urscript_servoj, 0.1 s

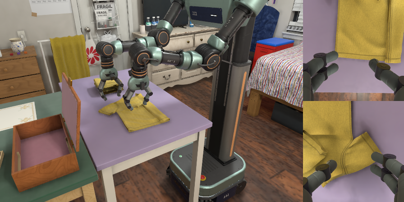R joints 38 -12 56 -6 -94 9, 603 -118 88, 0 6 -100, 100 -3 0, 56, tips 0 -37 146, 12 37 147, -12 36 147. L joints 28 -12 77 2 -105 4, 558 100 124, 0 -22 -98, -100 3 0, 51, tips 0 35 146, 12 -33 147, -12 -33 147. Torso joints 790. Base. Camera 894 855 563, -42 -78 -46, -87 49 -3
servoj([0.6550, -0.2030, 0.9848, -0.0978, -1.6380, 0.1489]) # right
rq_move(141) # right
set_thumb([0.000, -0.037, 0.146]) # right
set_index([0.012, 0.037, 0.147]) # right
set_middle([-0.012, 0.036, 0.147]) # right
servoj([0.4921, -0.2092, 1.3501, 0.0331, -1.8297, 0.0748]) # left
rq_move(152) # left
set_thumb([0.000, 0.035, 0.146]) # left
set_index([0.012, -0.033, 0.147]) # left
set_middle([-0.012, -0.033, 0.147]) # left
set_torso([0.790])
set_base([0.000, 0.000, 0.0000])

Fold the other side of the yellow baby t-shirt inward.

servoj([0.7109, -0.2046, 0.8949, -0.1034, -1.6017, 0.1613]) # right
rq_move(159) # right
set_thumb([0.000, -0.032, 0.146]) # right
set_index([0.012, 0.032, 0.147]) # right
set_middle([-0.012, 0.031, 0.147]) # right
servoj([0.5032, -0.2132, 1.3383, 0.0309, -1.8277, 0.0782]) # left
rq_move(150) # left
set_thumb([0.000, 0.034, 0.146]) # left
set_index([0.012, -0.034, 0.147]) # left
set_middle([-0.012, -0.034, 0.147]) # left
set_base([0.000, 0.000, 0.0002])
